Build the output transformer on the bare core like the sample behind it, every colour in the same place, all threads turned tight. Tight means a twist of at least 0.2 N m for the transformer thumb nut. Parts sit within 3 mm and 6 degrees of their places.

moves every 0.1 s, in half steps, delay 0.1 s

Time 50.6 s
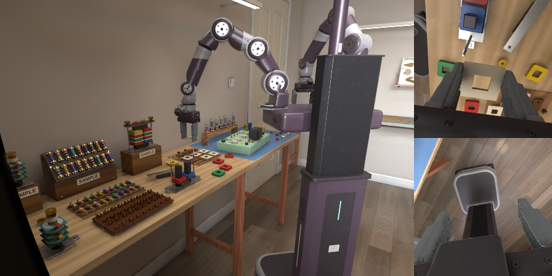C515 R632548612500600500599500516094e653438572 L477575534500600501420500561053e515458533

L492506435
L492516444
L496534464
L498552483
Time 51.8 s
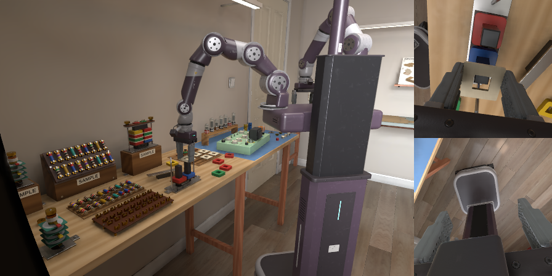C515 R632548612500600500599500516094e653438572 L475594518501600500420500560053e505473523

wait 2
L504504503501498502500
L504512503
L503514501
L500516500
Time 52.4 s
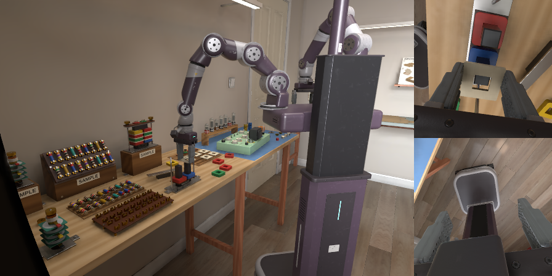C515 R632548612500600500599500516094e653438572 L475595518500600500420500560053e505474522

L500526500
L503538501
L503546501
L502548499
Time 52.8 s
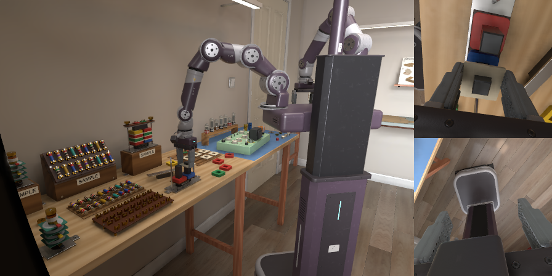C515 R632548612500600500599500516094e653438572 L475600518500600500420500560053e502480522

L502536499
L502520499
L503508501
hold
